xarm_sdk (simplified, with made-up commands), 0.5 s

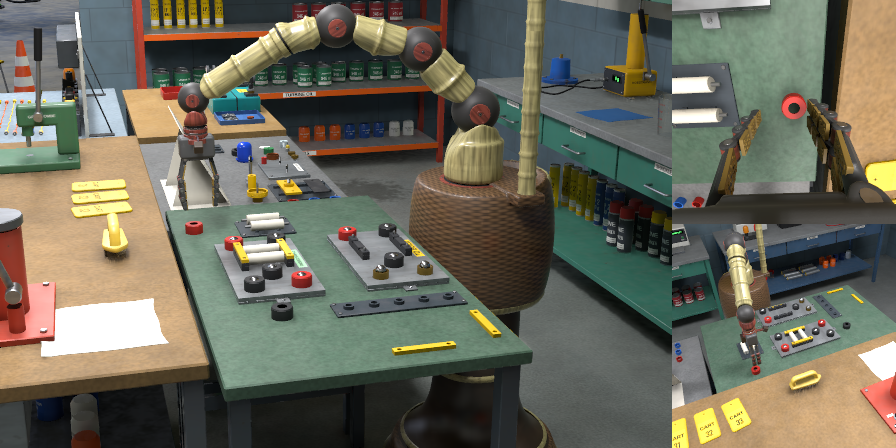R 756 -180 86, -1 0 -100, 100 -5 -1, 68. Base. Camera 1176 2330 832, -29 -91 -31, -95 31 0
arm.set_servo_cartesian([756.4, -180.4, 85.9, -179.2, -0.2, 87.0])
arm.set_gripper_position(438)
base.move(0.0, 0.0, 0.0)

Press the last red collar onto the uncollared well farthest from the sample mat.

arm.set_servo_cartesian([776.9, -204.0, 62.8, -179.7, 0.0, 86.9])
